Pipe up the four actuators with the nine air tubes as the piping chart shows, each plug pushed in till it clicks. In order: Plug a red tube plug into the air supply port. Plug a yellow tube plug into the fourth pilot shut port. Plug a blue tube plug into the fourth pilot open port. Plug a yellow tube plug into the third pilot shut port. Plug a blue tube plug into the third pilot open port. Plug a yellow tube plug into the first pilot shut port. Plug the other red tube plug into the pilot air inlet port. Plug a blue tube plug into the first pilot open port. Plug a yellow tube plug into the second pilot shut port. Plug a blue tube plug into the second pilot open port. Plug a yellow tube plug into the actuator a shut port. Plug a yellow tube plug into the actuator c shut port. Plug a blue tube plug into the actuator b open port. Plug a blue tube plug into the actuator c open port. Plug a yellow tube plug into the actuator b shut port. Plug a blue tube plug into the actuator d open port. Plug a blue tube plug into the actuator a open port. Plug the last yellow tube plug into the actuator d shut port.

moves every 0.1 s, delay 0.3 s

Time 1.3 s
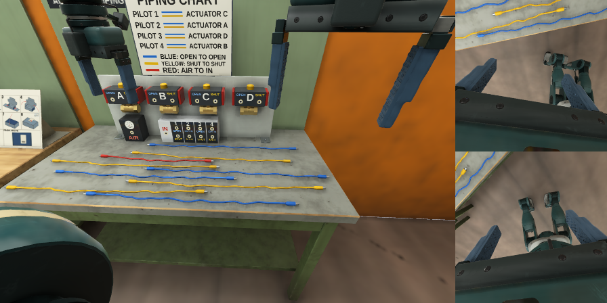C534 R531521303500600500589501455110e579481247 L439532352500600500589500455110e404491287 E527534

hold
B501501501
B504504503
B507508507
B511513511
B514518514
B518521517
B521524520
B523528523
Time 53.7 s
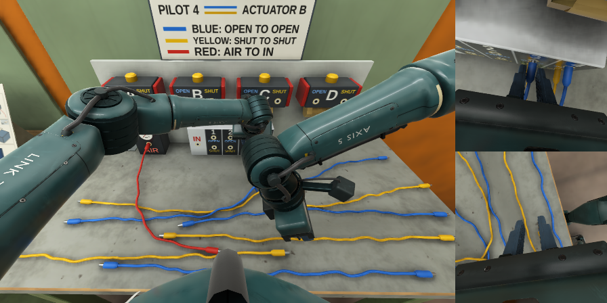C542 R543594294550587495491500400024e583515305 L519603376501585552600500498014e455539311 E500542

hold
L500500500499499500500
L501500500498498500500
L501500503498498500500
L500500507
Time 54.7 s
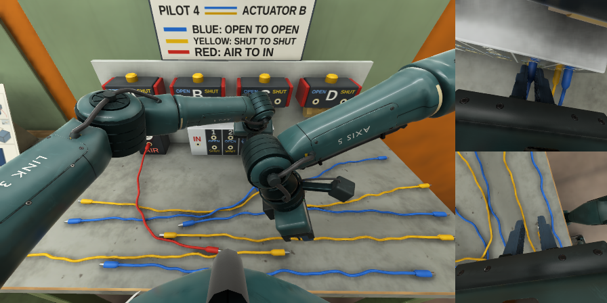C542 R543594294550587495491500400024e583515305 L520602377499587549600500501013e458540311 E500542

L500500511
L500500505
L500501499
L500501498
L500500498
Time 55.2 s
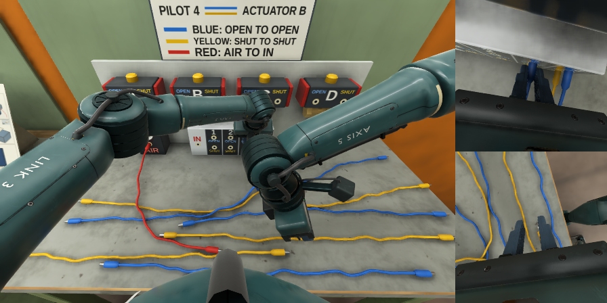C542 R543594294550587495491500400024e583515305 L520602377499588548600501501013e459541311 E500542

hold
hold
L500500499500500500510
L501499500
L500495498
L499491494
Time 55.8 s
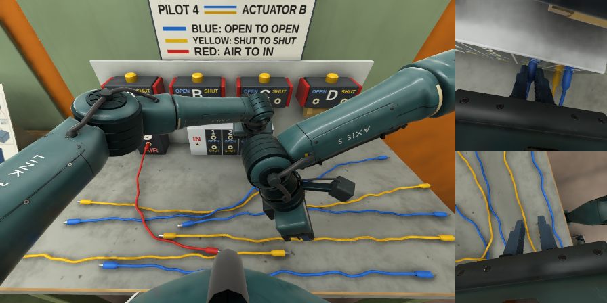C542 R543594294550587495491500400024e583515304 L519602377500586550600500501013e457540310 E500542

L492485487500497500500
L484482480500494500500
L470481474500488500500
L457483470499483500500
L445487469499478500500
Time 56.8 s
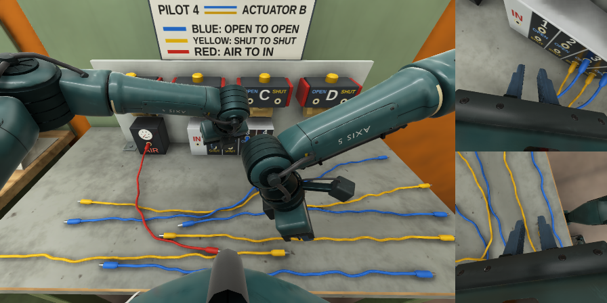C542 R543594294550587495491500400024e583515305 L491590356481586547592499538023e434528310 E500542

R492501500 L433500463499472500500
R484502500 L434500463499472501500e456498476
R471503500500501500500 L434501463499473501500e455499471
R459505499 L434501462500473501500e454502466
R448507499500501500500 L434502462500473500500
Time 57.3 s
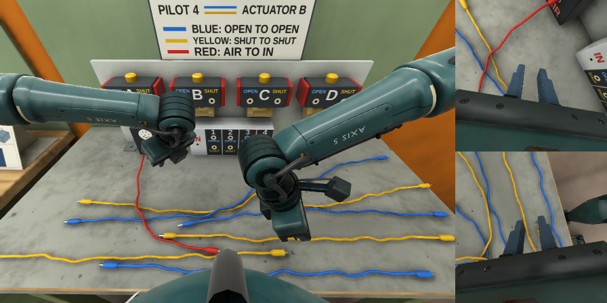C542 R541594294550587495491500400024e581515305 L456589338462587532563499577023e409526301 E500542

R442508499 L435503462499474500500
R441513498500501501500 L436506462499476500500
R443517498500501501500 L438508463499478501500
R451521499 L445509467499483501500
R461522500 L454508473500488500500
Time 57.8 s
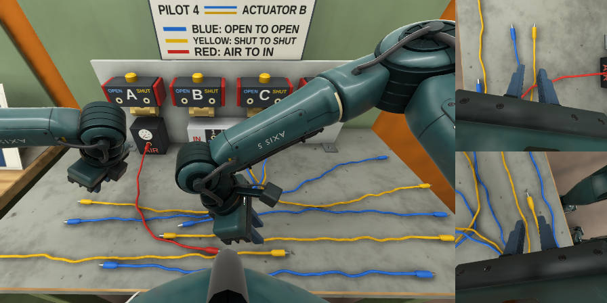C542 R516598294550586494489500401024e558520310 L422590318452587511521500598023e385528281 E500542

R474519500 L467506481500494500500
R484514500 L478504487
R493508501500501501500 L490502494499499501500
L497501498
hold
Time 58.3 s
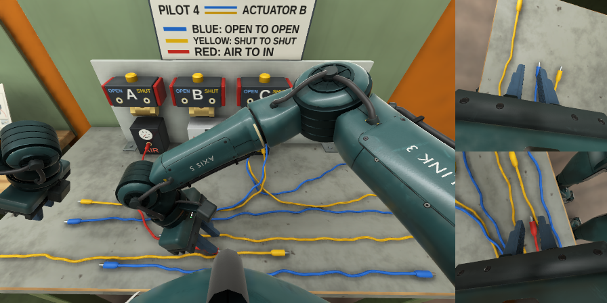C542 R495608293550586494488500401024e536530308 L398594304451587500498499600023e371536255 E500542

hold
R505503501500500500494
R511506503500500500485
R519510504e513499504
R523513505500500500487
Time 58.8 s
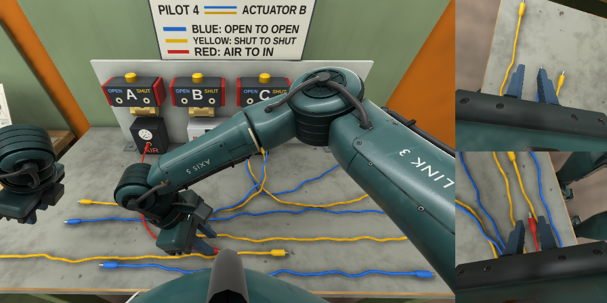C542 R494609293549587493487500401024e534532308 L396594302450586499497500600023e370537252 E500542

R522514505501501500500
R517515504
R509515502
R503515500
R500512500
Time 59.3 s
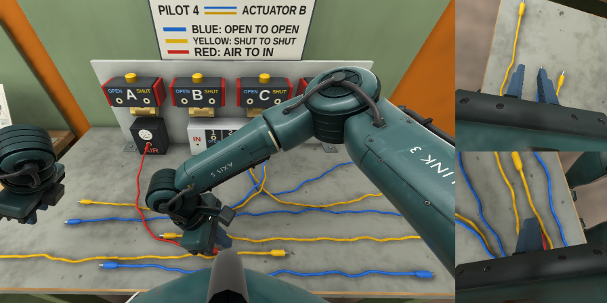C542 R504615296549587493487500401000e541532310 L396595302450586499497500600023e370537252 E500542

R500509499500500500530
R500505494
R498501489500500500526
R495501490
R491501495499500500506
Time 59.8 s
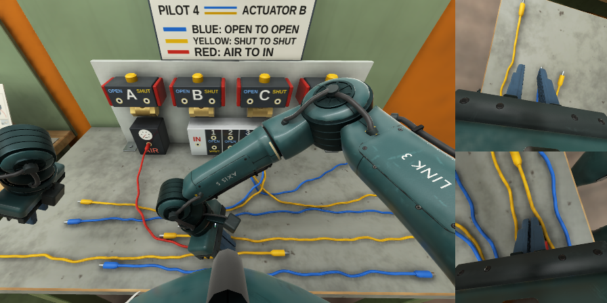C542 R506622296550587494486500401006e541536310 L396595302450586499497500600023e370537252 E500542

R486501499
R482501502500500501497
R479501503
R479501502e486509496
R483501502e490509497
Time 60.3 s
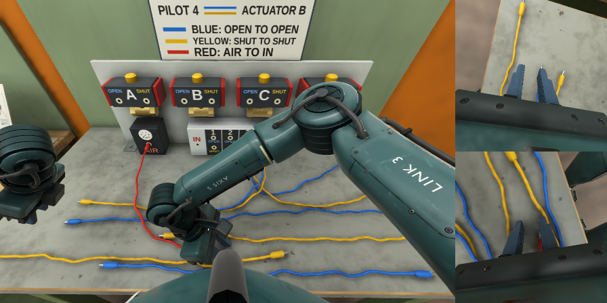C542 R502622294550586493486500401023e538537309 L396595302450586499497500600023e370537252 E500542

R488501502
R492501501
hold
hold
hold
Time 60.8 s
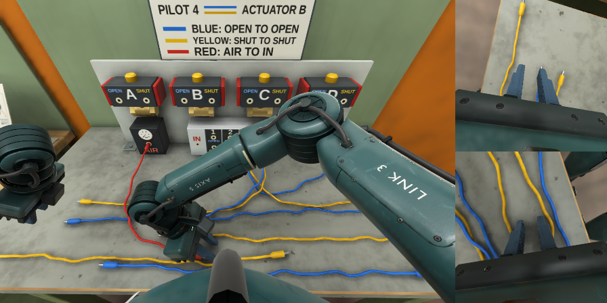C542 R494621294550586493486500401022e532540307 L396594303450586499497500600023e370537252 E500542

R499501500500500500478
hold
hold
hold
R501501501
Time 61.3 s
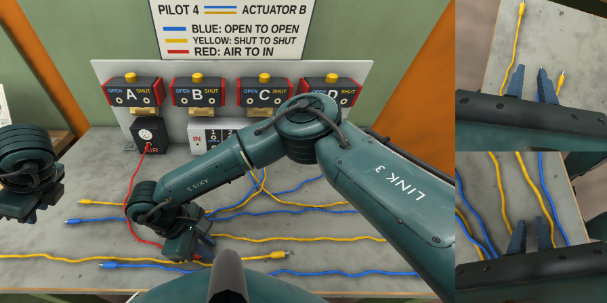C542 R493621294550586493487500401012e531540307 L396594302450586499497500600023e370536252 E500542

hold
hold
hold
R501501501500500500523
hold
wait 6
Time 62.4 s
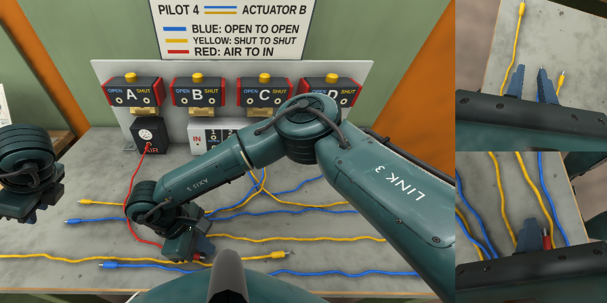C542 R493621294550587493487500401000e531540307 L396594302450586499497500600023e370537252 E500542

hold
hold
R501499502
R501496502
R501490501
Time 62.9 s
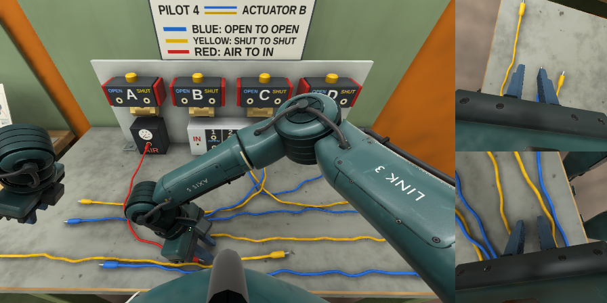C542 R493621294550587493487500401022e531540307 L396594303450586499497500600023e370537252 E500542

R501483500
R500480500
R500479500
R500482500
R500487500
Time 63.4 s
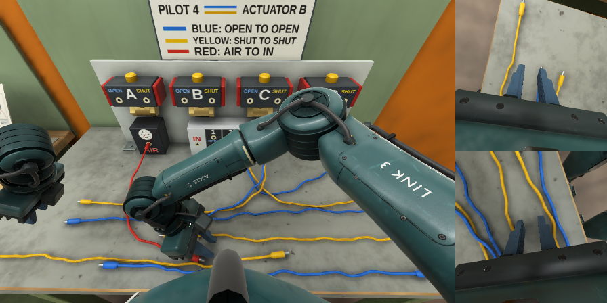C542 R493617294550587493487500401023e533538308 L396594302450586499497500600023e370537252 E500542

R500493500
hold
hold
R500500500
hold
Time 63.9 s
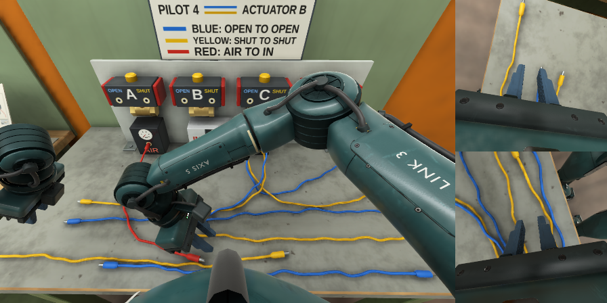C542 R493609294550587493487500401023e534533308 L396594302450586499497500600023e370536252 E500542

R503497500
R510493500
R521487500 L504500500
R532482500 L511500500
R545479501 L524501500e507492522
R556480501 L538503501e512489536
R564484501 L550503501e521489549
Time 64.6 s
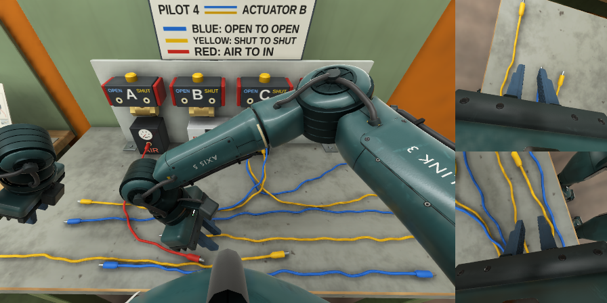C542 R498606294550587493487500401023e539530309 L396594302450587499497500600023e370536252 E500542

R567489501500499499500 L560505500500500500500e532491559
R568492501 L566505500e544487564
R569493500 L567505501501500500500e554484562
R566495500 L566509501e562482556
R558496500 L564514501e566493548
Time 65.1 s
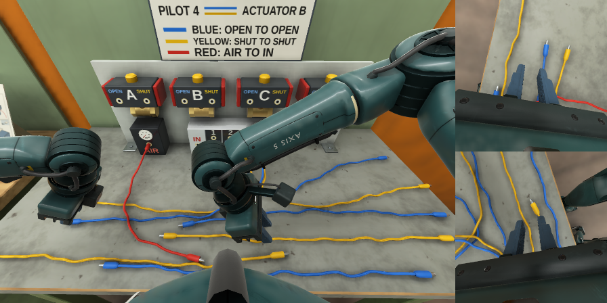C542 R527597295549587494487500401023e568520310 L418596303450587499498500600023e379532274 E500542

R545496501 L558518501500500500500e561506538
R531497501 L551522500
R517499500 L539521500
R507499500 L525516501
L513510501
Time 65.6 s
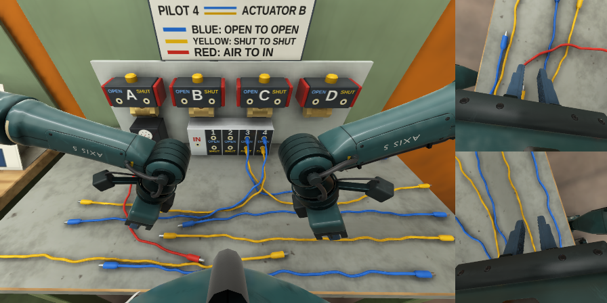C542 R559594295549587494488500401023e600517297 L453602303449586499498500600023e411528302 E500542

L505504501
L501501501
hold
L500500500
L500502499
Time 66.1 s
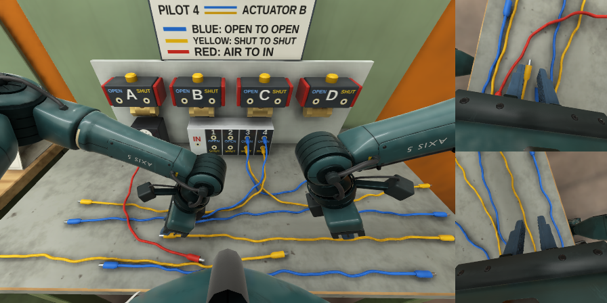C542 R563594295550587494488500401023e604517294 L466609303450586498497501600023e424533308 E500542

L500507499
L500514499501501500500
L500520499
L500521498500501500500
L501519499
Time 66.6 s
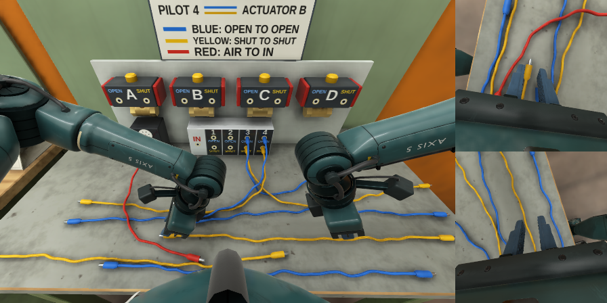C542 R563594295550587494488500401023e604517294 L466611303450587499498500600023e424534308 E500542

L500516500
L500512500
L500507500500500500477
hold
hold
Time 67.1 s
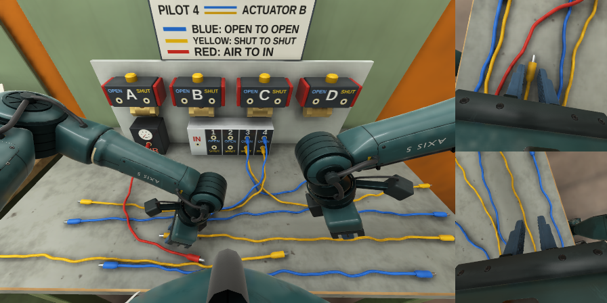C542 R563594295550587494488500401023e604517294 L466621302450587499499500600023e426540309 E500542

hold
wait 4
L499498500
L500491500
L501479503500502500500
L502470507500506500500
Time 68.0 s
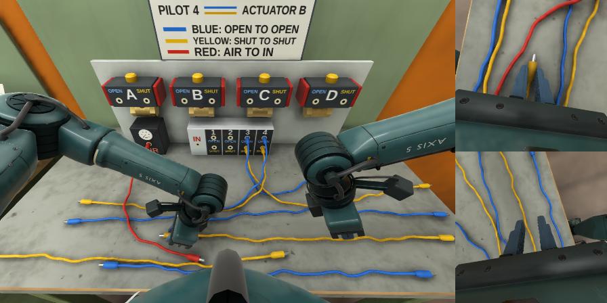C542 R563594295550587494488500401023e604517294 L466622302450586499499500600013e426541309 E500542

L505465514500512500500
L509464522500518500500
L513469531499526500500
L515476537499532501500e506478498
L517484541500535501500e505482498
